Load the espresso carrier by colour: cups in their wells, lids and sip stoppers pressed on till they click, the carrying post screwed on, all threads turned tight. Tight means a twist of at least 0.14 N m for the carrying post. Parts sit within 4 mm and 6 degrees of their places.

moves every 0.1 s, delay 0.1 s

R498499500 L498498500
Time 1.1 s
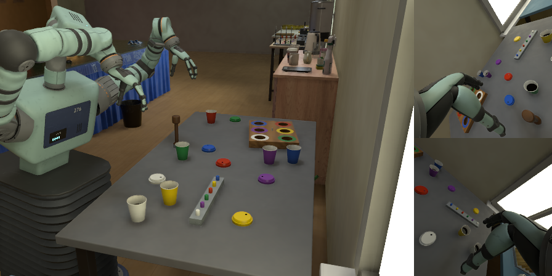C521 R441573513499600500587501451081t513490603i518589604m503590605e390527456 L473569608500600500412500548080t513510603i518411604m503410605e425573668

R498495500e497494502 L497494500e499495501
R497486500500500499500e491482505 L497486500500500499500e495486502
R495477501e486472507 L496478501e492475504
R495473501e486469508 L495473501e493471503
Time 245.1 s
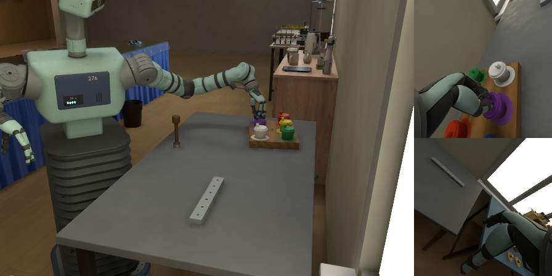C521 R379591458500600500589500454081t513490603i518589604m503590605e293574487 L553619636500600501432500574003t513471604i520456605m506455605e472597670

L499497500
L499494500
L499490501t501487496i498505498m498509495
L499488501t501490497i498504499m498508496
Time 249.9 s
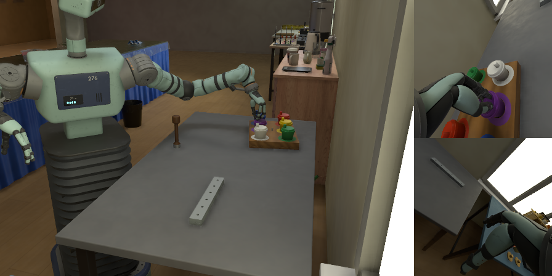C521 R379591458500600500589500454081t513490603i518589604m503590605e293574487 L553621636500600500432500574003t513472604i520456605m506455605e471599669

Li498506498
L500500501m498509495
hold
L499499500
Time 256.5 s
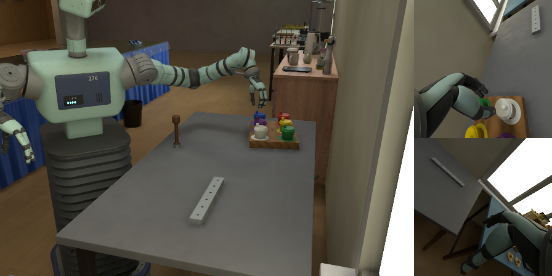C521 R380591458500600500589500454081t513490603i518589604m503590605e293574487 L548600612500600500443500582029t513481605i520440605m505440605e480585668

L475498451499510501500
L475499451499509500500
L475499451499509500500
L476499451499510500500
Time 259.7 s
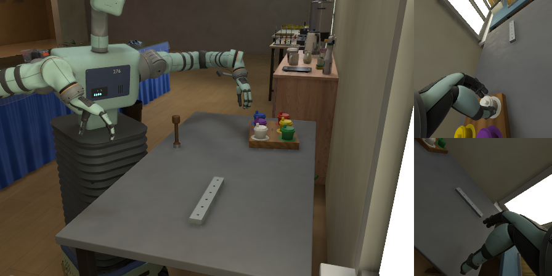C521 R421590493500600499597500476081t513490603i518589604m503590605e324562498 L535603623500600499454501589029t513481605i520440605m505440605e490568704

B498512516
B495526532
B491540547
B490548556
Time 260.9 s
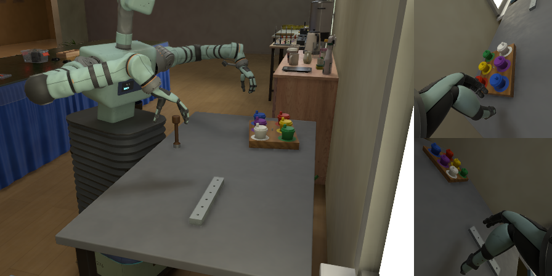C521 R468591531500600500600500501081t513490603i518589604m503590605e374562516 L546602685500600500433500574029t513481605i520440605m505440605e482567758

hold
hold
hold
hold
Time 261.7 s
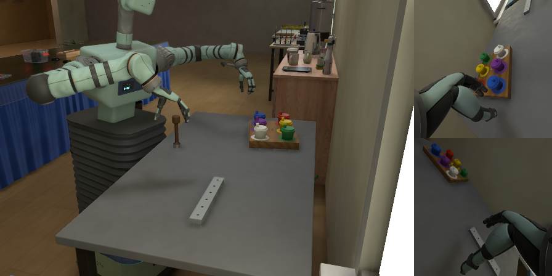C521 R469591532500600500600500501081t513490603i518589604m503590605e375562515 L543603683500600500438500579042t513487605i520433606m505433606e482568758

L466498467500520500500
L463498464499522500500
L462498462499523500500
L463498463499522501500
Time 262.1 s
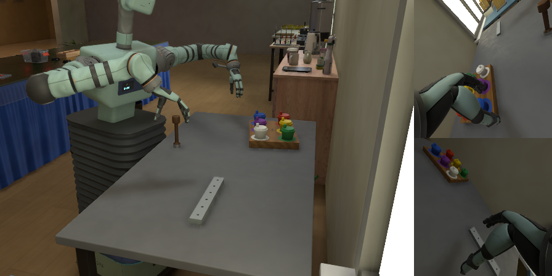C521 R469591532500600500600500501081t513490603i518589604m503590605e375562515 L528602668500600500465500594057t513496605i520426605m506426605e485565755

L465499466500520501500
L469499470500519500500e519475481
L469498472499518500500e521500482
Re502501500 L466497468499520501500e529530477
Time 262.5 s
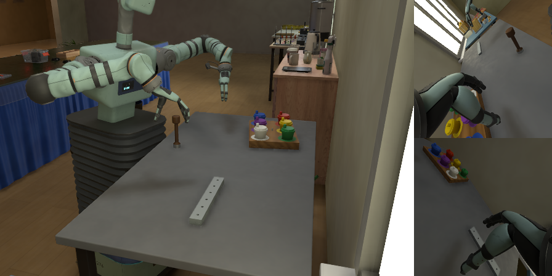C521 R468591532500600500600500501081t513490603i518589604m503590605e375562515 L514603654501600501495499600057t513496605i520426605m506426605e493554748

L463498464499523501500
L462498462499523500500
L462498462499522500500
L462498462500523500500
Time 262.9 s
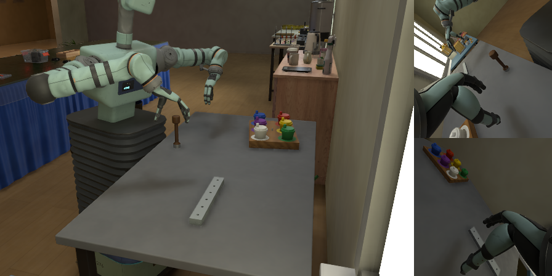C521 R469591532500600500600500501081t513490603i518589604m503590605e375562515 L496603636500600500532500595057t513496605i520426605m506426605e511571729

L462498463500523500500
L462498464499522501500
R499498501 L463498464499521501500
L464498465499521500500e508514437
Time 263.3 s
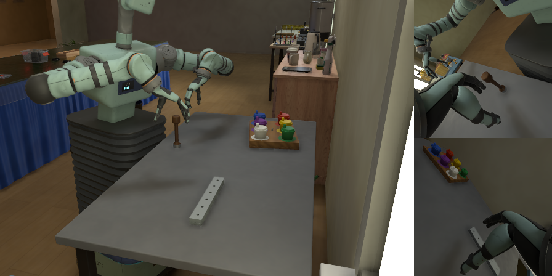C521 R468591532500600500600500501081t513490603i518589604m503590605e375562515 L481603621500600500559500581057t513496605i520426605m506426605e518578708

L468499468499520500500e502512442
L473502474499516501500e497510454
L479504481499512501500e495509467
L486504489499508500500
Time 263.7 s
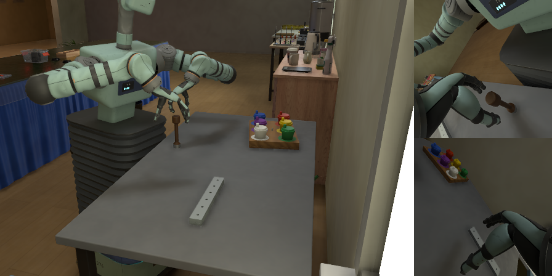C521 R469591532500600500600500501081t513490603i518589604m503590605e375562515 L468604608500600501579500561057t513496605i520426605m506426605e520582683

L493502495499504500500
L498501498
hold
L499498502500500500500
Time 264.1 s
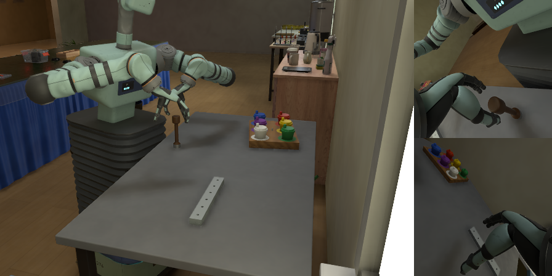C521 R468591532500600500600500501081t513490603i518589604m503590605e375562515 L465605605499600500582500557057t513496605i520426605m506426605e518584677

L499498502
hold
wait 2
L501499502
hold
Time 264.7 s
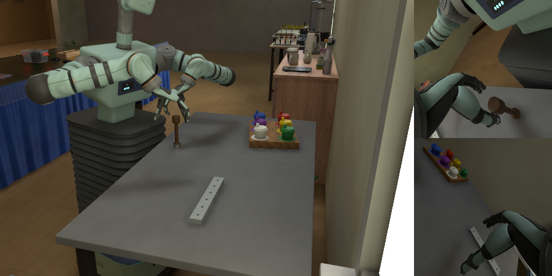C521 R468591532500600500600500501081t513490603i518589604m503590605e375562515 L465605605500600500582500557057t513496605i520426605m506426605e518584677

hold
hold
L500505501t500496500i500506500m500505500
L501511501t500491500i500511500m500511500
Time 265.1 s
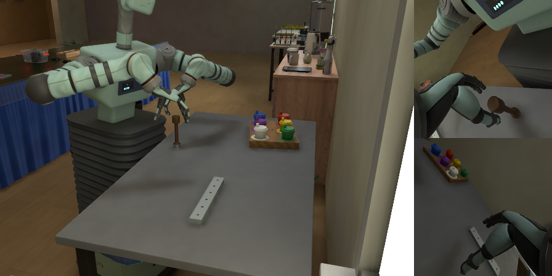C521 R468591532500600500600500501081t513490603i518589604m503590605e375562515 L466605605500600500582500557057t513496605i520426605m506426605e518584677

L500513501t500489500i500513500m500512500
L499513502t500490500i500512500m500512500
L500510501t500490500i500511500m500512500
L500506501t500490500i500504500m500505500
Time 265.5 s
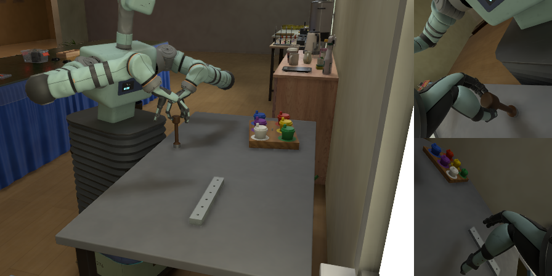C521 R468591532500600500600500501081t513490603i518589604m503590605e375562515 L466612605499600500582500557031t513485605i520441605m505440605e517588679

L499502501t500499500i501500500m500501500
Lt500494498i500502499m500502499
L500501501t501489497i499507498m500506498
Lt501484496i499509498m499508497
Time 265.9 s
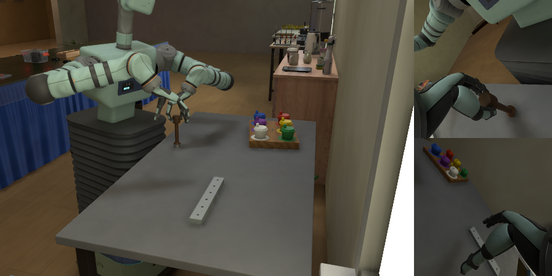C521 R468591532500600500600500501081t513490603i518589604m503590605e375562515 L466613605500600500582500557027t513482605i520443605m506442605e517589679

hold
Lt501483496i499509498m500508497
L500498501
L500492501m500508498
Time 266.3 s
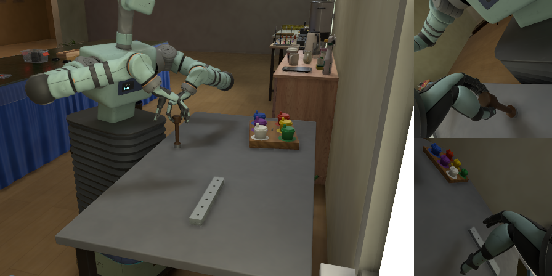C521 R468591532500600500600500501081t513490603i518589604m503590605e375562515 L466613605500600500582500557026t513482604i521444605m505444605e517589679

L500484502
L500472502500499500500
L503462502500497500500e506476497
L513458505500492500500
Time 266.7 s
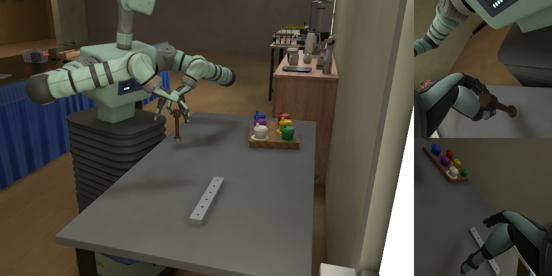C521 R469591532500600500600500501081t513490603i518589604m503590605e375562515 L466604605500600500582500558025t513482605i521444605m505444605e518584678

L523459508500487500500
L532462511500481500500
L539467513500477500500
L544474514500474500500
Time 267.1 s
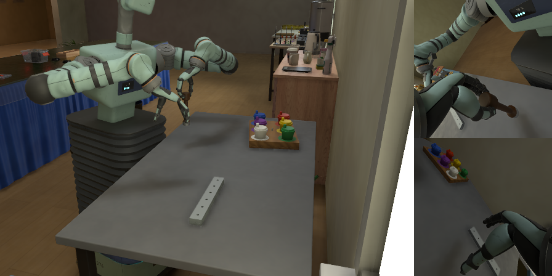C521 R468591532500600500600500501081t513490603i518589604m503590605e375562515 L481586609500600500562500578025t513482605i521444605m505444605e522568689

L546482515500473500500
L548490516500472500500
L550496516500470499500
L550499515500470499500e493494528
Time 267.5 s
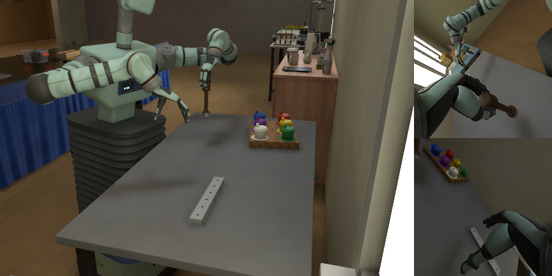C521 R468591532500600500600500501081t513490603i518589604m503590605e375562515 L499581615499600500529501596025t513482605i521444605m505444605e521562702

L550499515500470499500e493495524
L550499516500470499500e494496518
L550499516501470499500e495494514
L550499515501470499500
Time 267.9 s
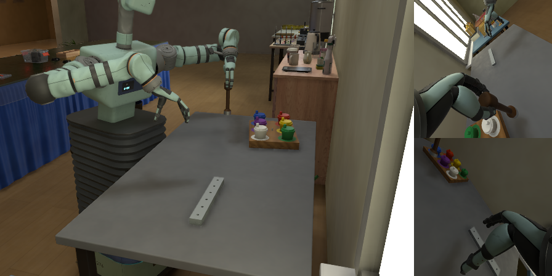C521 R469591532500600500600500501081t513490603i518589604m503590605e375562515 L522581622499600499483501599025t513482605i521444605m505444605e518560714

L550498515500470499500
L550499515500470499500t503483496i498509498
L550499515500470499500
L549499515500470499500
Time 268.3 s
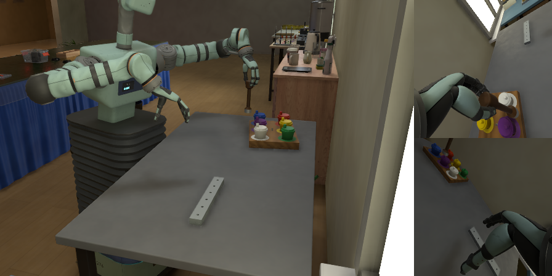C521 R469591532500600500600500501081t513490603i518589604m503590605e375562515 L545581628499600499441500581026t513482605i520444605m505444605e516556718

L547500514501471499500
L540502512501475499500
L532505509500480499500
L522515506500486499500
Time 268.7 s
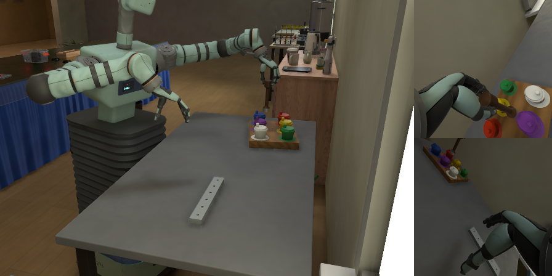C521 R469591532500600500600500501081t513490603i518589604m503590605e375562515 L565582634499600499414500551026t514482605i520444606m505444605e517555715

L513525504501492499500
L506529502501496499500t500483496m500507497
L501527500
L498519500
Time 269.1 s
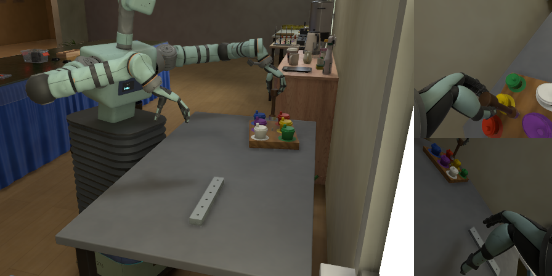C521 R469591532500600500600500501081t513490603i518589604m503590605e375562515 L570593636500600500409500540026t514482605i520444606m505444605e518559713

L498510500
L499503500
L499500501
hold
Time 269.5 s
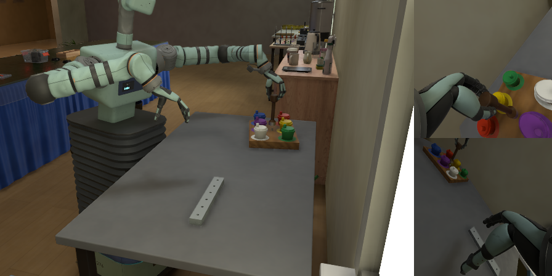C521 R469591532500600500600500501081t513490603i518589604m503590605e375562515 L570598636500600500409500541026t513482605i520444606m505444605e518562713

hold
hold
hold
L498498500
hold
L498497500
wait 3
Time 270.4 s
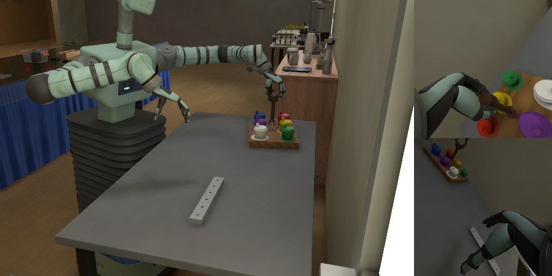C521 R469591532500600500600500501081t513490603i518589604m503590605e375562515 L570598635500600500409500541026t513482605i520444606m505444605e518562713

L500501499
L501503498
L500504498
L500504499
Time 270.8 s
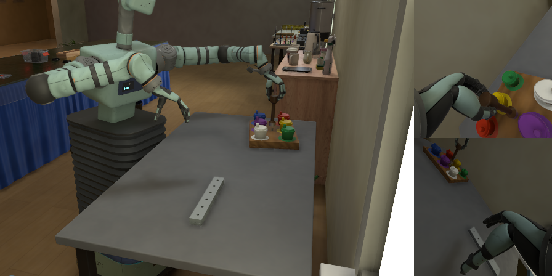C521 R469591532500600500600500501081t513490603i518589604m503590605e375562515 L570599635500600500409500541026t513482605i520444606m505444605e518563713

L499504500
L499504500
L499504501
L499504501t499483496
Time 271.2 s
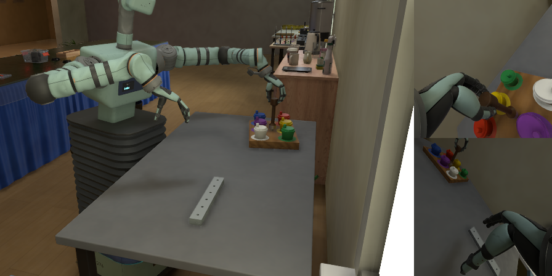C521 R469591532500600500600500501081t513490603i518589604m503590605e375562515 L571602634500600500409500541026t513482605i520444606m505444605e518564713

L499502501
hold
hold
hold
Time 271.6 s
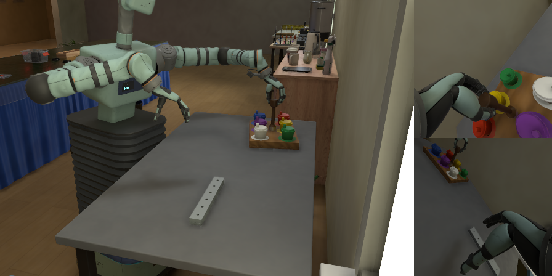C521 R468591532500600500600500501081t513490603i518589604m503590605e375562515 L571603635500600500409500541025t511483605i520445605m505444605e518565713

Lt503483496
L499499500500503500500t503478494i499509497m500508497
L499499499500513500500t504475492i498511496m500510496
L499499499499524500500t503474492
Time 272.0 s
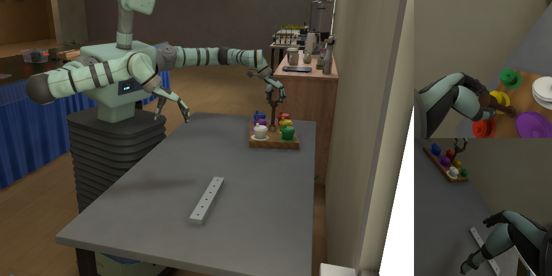C521 R469591532500600500600500501081t513490603i518589604m503590605e375562515 L571603635500600500409500542025t512483605i520445605m505444605e518565713

L499499500499535500500t504474492
L499499500500542500500
L500499500500545500500
L500499500500545500500
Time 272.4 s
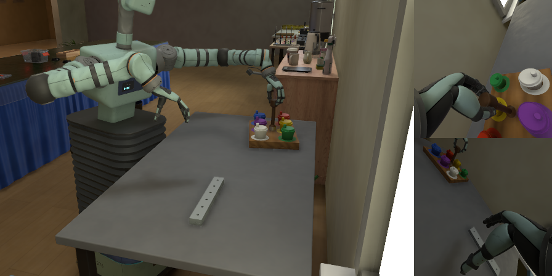C521 R468591533500600500600500501081t513490603i518589604m503590605e375562515 L570603635500600500447500585025t513482605i519445605m506445605e518568714

L500499499499545500500
L500499499499546500500t500475492i499512496
L500499500500546500500
L500499499500544500500
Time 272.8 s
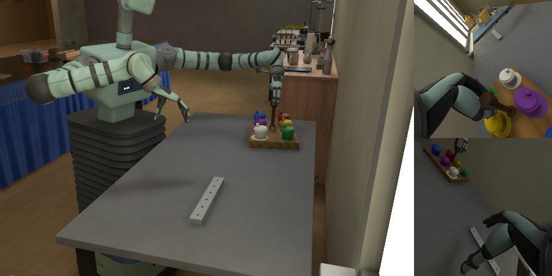C521 R468590532500600500600500501081t513490603i518589604m503590605e375562515 L570603635500600500504500600025t516482605i519444605m506445605e520572705

L500499499500537500500
L500498500500528499500t497476493i498513496
L500498500500516499500
hold
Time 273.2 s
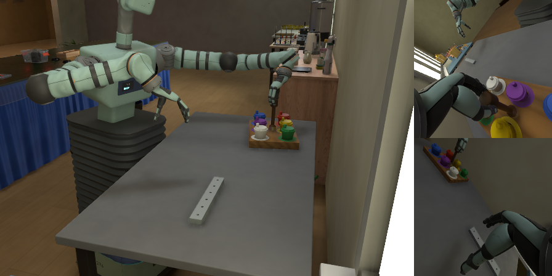C521 R468591532500600500600500501081t513490603i518589604m503590605e375562515 L570603635499600499556501583025t517482604i520444605m506445605e522568684

Lt495476493
hold
hold
hold
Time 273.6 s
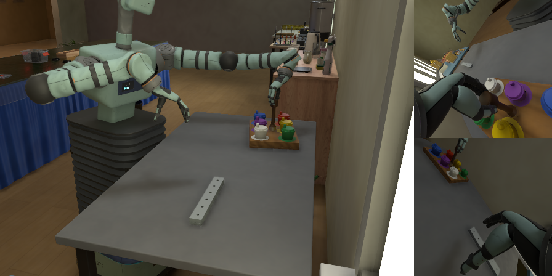C521 R468590533500600500600500501081t513490603i518589604m503590605e375562515 L570603635500600499560501580025t516481605i520443605m506444605e522567681

hold
R504500506 L499499501500499500500t496483495i498510497m500507497
R509502513 L498499502500498500500t499495499i500503499m500502499
R516504524500501500500 L499499502500498500500t500501500i500499500m500499500
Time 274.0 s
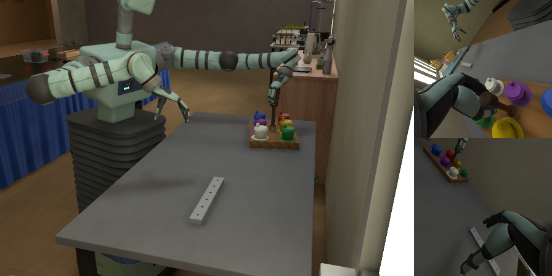C521 R470591534500600500600500501081t513490603i518589604m503590605e377563515 L570603635500600499559501580025t515482605i520443605m506444605e522567683

R522506534 L499499502500496500500t501501500i500499500m500499500
R526508541500501500500 L499499502500486500500t500502500i500498500m500499500
R527510544500502499500 L499499502500474500500t500502500i500498500m500498500
R527512544 L498499502500463500500t500505500i500494500m500493500
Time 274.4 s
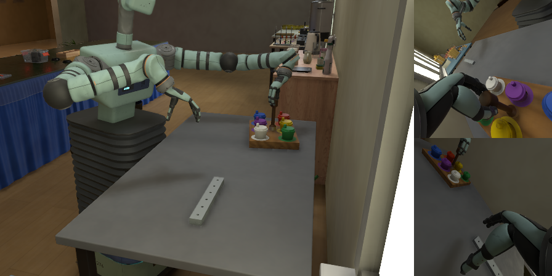C521 R479594546500600500600500500081t513490603i518589604m503590605e390566516 L570603635500600500551500586030t516484605i520441605m506442605e522569688

R527514543500501500500 L498498502500454500500t498505500i499493500m499492500
R527516542500501500500 L498498501500450500500t498503500
R527517541500501499500 L498498500499450500500t498500500
R526518540500502499500 L498498499499451500500t498499500
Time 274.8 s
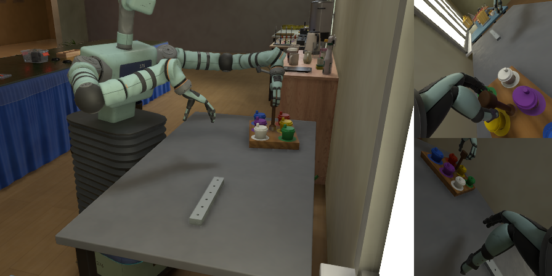C521 R491601566499600500600501498081t513490603i518589604m503590605e410571521 L571603635500600501488499599041t515488605i520434605m505435605e519571709

R526518540 L498499500499451500500
R527518540500501499500 L498498500500451500500
R527518540500501499500 L498498500500450500500
R526518540 L499498499500450499500
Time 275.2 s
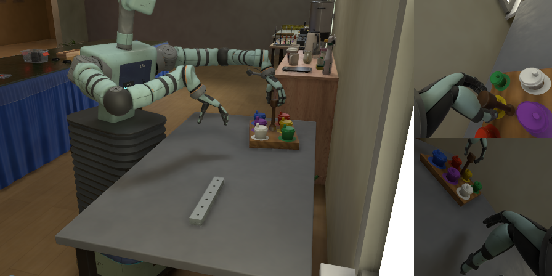C521 R504610584500600499600500496081t513490603i518589604m503590605e428576533 L570604635499600500423499564041t513488605i520434605m505434605e517565716

R526518541501502499500 L499497499500450499500
R527516541 L498497499500450500500
R527515541500501499500 L498498500501450500500
R527514541500501499500 L498498500501450500500
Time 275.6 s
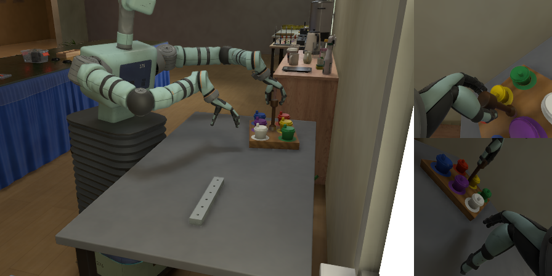C521 R517618602500600500600500493081t513490603i518589604m503590605e442580549 L570604635500600499400500493041t513488605i520434605m505434605e521563705

R527511540501502499500 L498498499501451500500
R524509536 L498497499501458500500
R519509530500501499500 L498497499501469500500e499485466
R513513521 L498497500501482500500
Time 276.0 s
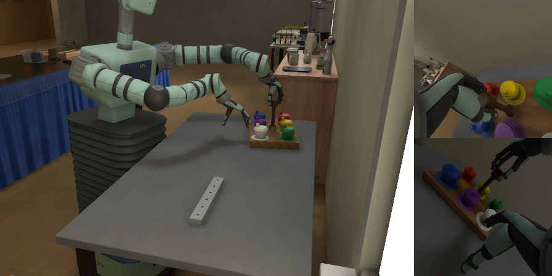C521 R529624620500600500600500491081t513490603i518589604m503590605e452582570 L571604635500600500429500430041t513488605i520434605m505434605e522558688

R508515513e504501521
R504513506e502499511
R501510501e501499505
R499508499e500499502
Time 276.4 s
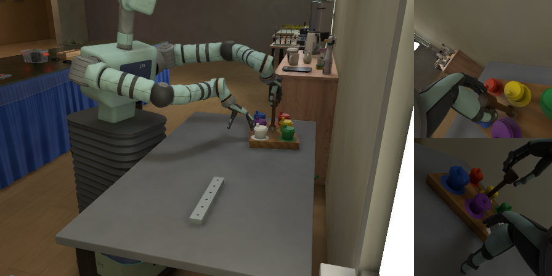C521 R534630627500600499600500491081t513490603i518589604m503590605e454582579 L571603636500600500441500419041t513488605i520434605m505434605e522555683

R498506499e501498502 L498498499
R498505499e501498502
R498503499e501498502
R499503499e501500502
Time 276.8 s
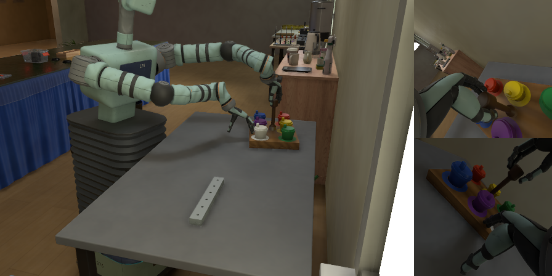C521 R534634627501600499600499491081t513490603i518589604m503590605e454580580 L570603635500600500441500420041t513488605i520434605m505434605e522555683

R499503499e501501502
hold
hold
hold
